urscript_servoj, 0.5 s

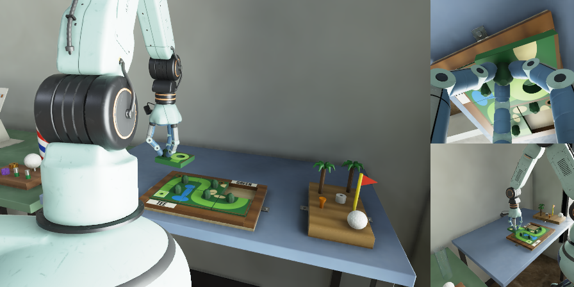R joints 8 15 126 3 32 61, 362 -51 119, 0 1 -100, 32 -95 -1, 13, tips 0 -15 145, 14 8 146, -11 7 146. Torso joints 269. Base. Camera -491 -199 410, 96 0 -29, 1 -100 4
servoj([0.1415, 0.2547, 2.1927, 0.0580, 0.5537, 1.0577])
rq_move(231)
set_thumb([0.000, -0.015, 0.145])
set_index([0.014, 0.008, 0.146])
set_middle([-0.011, 0.007, 0.146])
set_torso([0.269])
set_base([0.000, 0.000, 0.0000])

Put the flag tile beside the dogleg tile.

servoj([0.4578, 0.2817, 2.2039, 0.1429, 0.5363, 0.6298])
rq_move(215)
set_thumb([0.000, 0.010, 0.129])
set_index([-0.020, -0.011, 0.118])
set_middle([0.022, -0.012, 0.117])
